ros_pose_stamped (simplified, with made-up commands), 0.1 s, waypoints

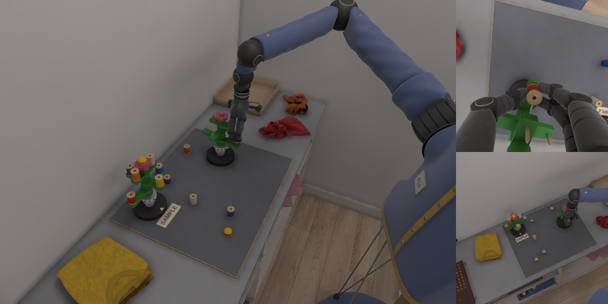R 705 -416 172, 1 5 -100, 14 99 5, 16, tips 0 -19 176, 15 19 178, -15 20 178. Base. Camera 595 651 987, 10 -75 -65, -98 -17 4
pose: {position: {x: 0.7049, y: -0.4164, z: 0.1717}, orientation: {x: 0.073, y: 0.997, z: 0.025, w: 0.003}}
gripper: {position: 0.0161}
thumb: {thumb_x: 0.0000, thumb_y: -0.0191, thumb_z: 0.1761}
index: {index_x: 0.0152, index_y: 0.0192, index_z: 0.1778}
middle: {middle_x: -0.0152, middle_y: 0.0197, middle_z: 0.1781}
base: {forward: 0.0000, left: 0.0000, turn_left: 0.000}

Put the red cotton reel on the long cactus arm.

pose: {position: {x: 0.7048, y: -0.4158, z: 0.1684}, orientation: {x: 0.072, y: 0.997, z: 0.018, w: 0.001}}
gripper: {position: 0.0020}
thumb: {thumb_x: 0.0000, thumb_y: -0.0084, thumb_z: 0.1716}
index: {index_x: 0.0152, index_y: 0.0111, index_z: 0.1748}
middle: {middle_x: -0.0152, middle_y: 0.0106, middle_z: 0.1749}
base: {forward: 0.0001, left: 0.0000, turn_left: 0.000}
